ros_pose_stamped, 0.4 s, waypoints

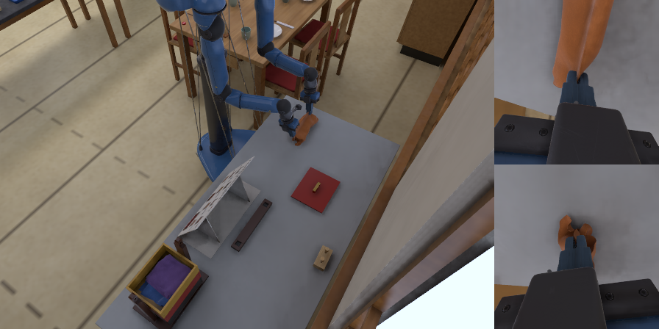R 464 -82 77, 22 20 -95, -98 3 -22, 3. L 461 110 76, 23 -20 -95, -97 -6 -22, 3. Base. Camera 957 -1233 1531, -33 48 -82, 83 56 0
right_pose: {position: {x: 0.4636, y: -0.0823, z: 0.0765}, orientation: {x: -0.695, y: 0.703, z: -0.004, w: 0.151}}
right_gripper: {position: 0.0026}
left_pose: {position: {x: 0.4607, y: 0.1097, z: 0.0762}, orientation: {x: -0.712, y: 0.686, z: -0.153, w: 0.007}}
left_gripper: {position: 0.0028}
base: {forward: 0.0000, left: 0.0000, turn_left: 0.000}

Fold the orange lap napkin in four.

right_pose: {position: {x: 0.4437, y: -0.0833, z: 0.0603}, orientation: {x: -0.692, y: 0.702, z: -0.024, w: 0.166}}
right_gripper: {position: 0.0057}
left_pose: {position: {x: 0.4410, y: 0.1093, z: 0.0596}, orientation: {x: -0.710, y: 0.683, z: -0.170, w: 0.023}}
left_gripper: {position: 0.0000}
base: {forward: 0.0001, left: 0.0000, turn_left: 0.000}
